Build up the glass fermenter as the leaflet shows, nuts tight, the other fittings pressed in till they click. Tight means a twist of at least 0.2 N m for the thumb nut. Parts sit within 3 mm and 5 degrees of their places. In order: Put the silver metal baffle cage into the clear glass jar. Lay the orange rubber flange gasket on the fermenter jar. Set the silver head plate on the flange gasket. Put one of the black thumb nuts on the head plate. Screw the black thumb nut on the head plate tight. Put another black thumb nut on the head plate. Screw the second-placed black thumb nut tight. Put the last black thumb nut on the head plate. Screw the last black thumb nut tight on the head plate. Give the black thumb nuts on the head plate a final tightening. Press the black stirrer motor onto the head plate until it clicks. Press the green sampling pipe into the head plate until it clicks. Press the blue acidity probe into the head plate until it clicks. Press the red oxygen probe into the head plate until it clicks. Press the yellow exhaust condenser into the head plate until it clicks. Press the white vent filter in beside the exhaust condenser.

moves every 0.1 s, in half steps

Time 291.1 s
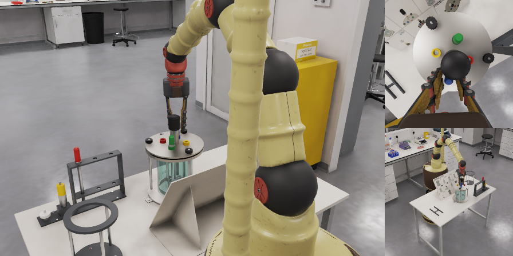C524 R487633563500600501400500490029e523520474

R502458500502500500507
R500418502504500499500
R498388500506502501500
R495390495509506503500
R476408490513520508500
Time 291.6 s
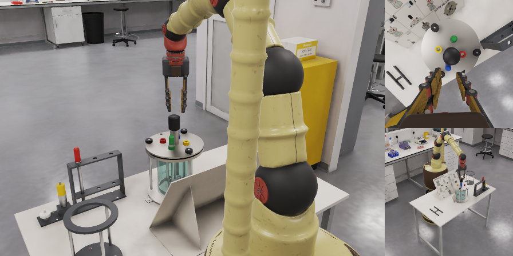C524 R486611563499600507400499494036e526513467

R456440481518534513500
R443470475521542519500
R441486473520546521500
R443496471518546524500
R443502473516544526500
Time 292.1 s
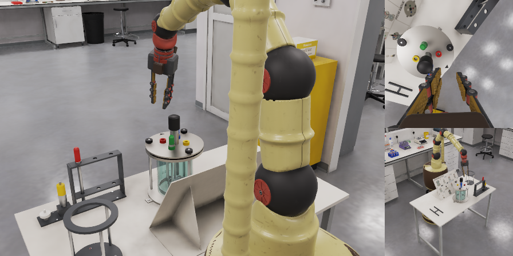C524 R472606557488596525406481528036e527506453

R443506471511544529500
R441504471507544529500
R441506471500546528500
R438506469494546527500
R436506470488546524500
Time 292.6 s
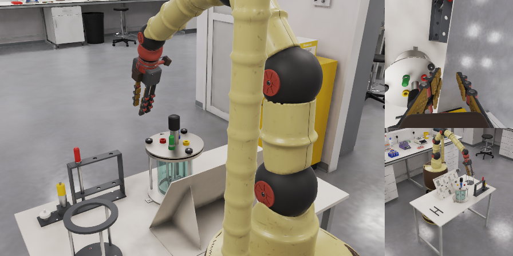C524 R454608549477590536436458564036e526504446

R438506469485546523500
R438508469483546523500
R438506467483546523500
R438506467483546521500
R440506467483546519500
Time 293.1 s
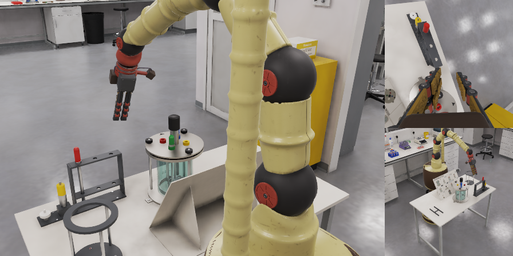C524 R437611541474591533477461589036e519506446

R440506469478546516500
R442506469475546510500
R445506470472546502500
R445506470471544496500
R447506472471544494500
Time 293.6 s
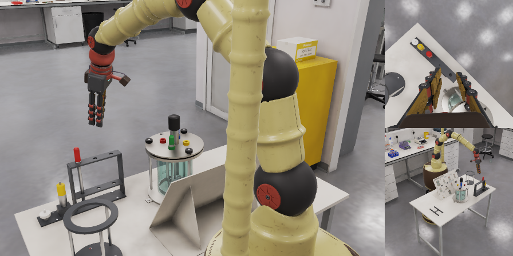C524 R421613533481596520518483597036e507512450

R449506472472544490500
R449506472474544488500
R449510472478546487500
R449526472480546487500
R453542473484542486500
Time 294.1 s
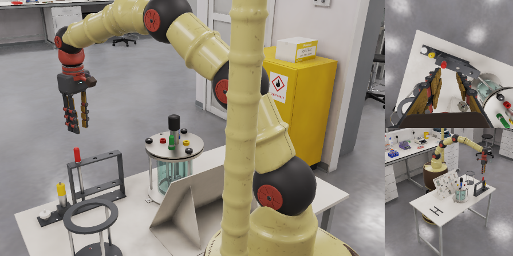C524 R406618526497600503556499583036e490524459

R471558482491526491500
R491560491
R506536497500502502500
R508510499500500502500
R504496499
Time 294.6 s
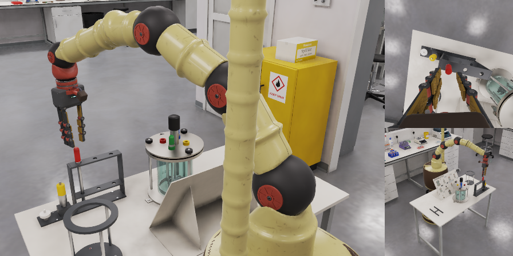C524 R403628524500600500562500578036e483532461

hold
hold
hold
R504496501
hold
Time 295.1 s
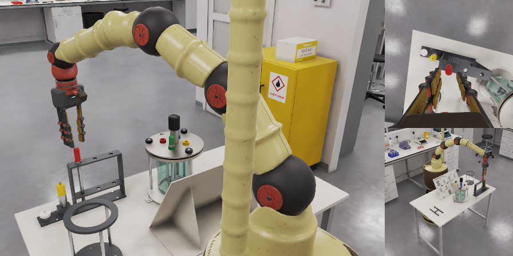C524 R403629525500600500562500578036e483532462

hold
hold
R502528500
R500558502
R500568500
